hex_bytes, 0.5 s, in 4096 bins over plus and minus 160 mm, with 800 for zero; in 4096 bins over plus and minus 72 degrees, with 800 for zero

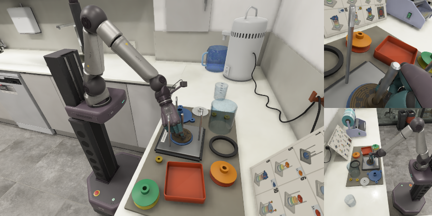R 63 501 530, 36 93 -1, 6 -3 -100, 24, tips 15 20 124, 16 74 125, 6 44 74, -9 40 66, -22 39 60. Base. Camera 567, -3 57 82, 100 5 0

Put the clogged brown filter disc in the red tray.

7EC81081A7FB7FF80FD377FC83B7FC7F57BF801800800800800800800800800800800800800
